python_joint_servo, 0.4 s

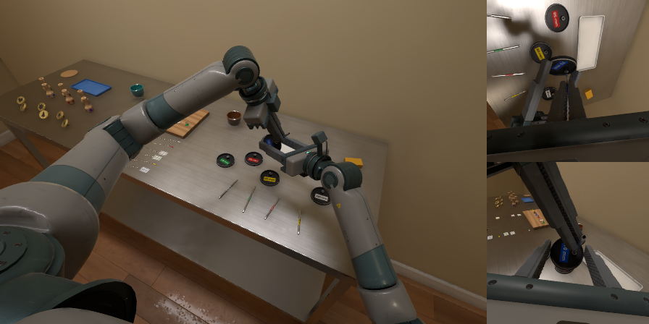R joints 32 -2 -37 94 -141 49 -12, 679 215 1027, 49 82 -29, 83 -54 -11, 69. L joints 59 41 -46 107 67 -89 -34, 678 198 1062, 35 -31 -88, 94 13 32, 5. Torso joints 798. Camera 128 39 1525, 62 32 -72, 45 -89 0
right.servo_j([0.554, -0.043, -0.644, 1.636, -2.453, 0.850, -0.204])
right.gripper.move(0.069)
left.servo_j([1.021, 0.711, -0.809, 1.859, 1.165, -1.546, -0.597])
left.gripper.move(0.005)
torso.move(0.798)

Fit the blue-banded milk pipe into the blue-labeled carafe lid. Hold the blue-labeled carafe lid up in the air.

right.gripper.move(0.059)
left.servo_j([1.018, 0.710, -0.808, 1.848, 1.168, -1.543, -0.596])
left.gripper.move(0.000)
